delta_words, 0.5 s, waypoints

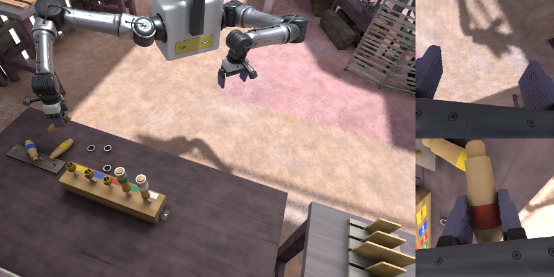R -565 860 730, 2 98 -21, -19 21 96, 32. L 145 706 862, 0 100 0, -89 0 -45, 94. Base. Camera 983, 5 79 61, 100 -6 0

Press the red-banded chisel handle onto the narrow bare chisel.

R right 114 up 62 near 121 cw 15 tipright 28 close 32 L right 0 B500500500
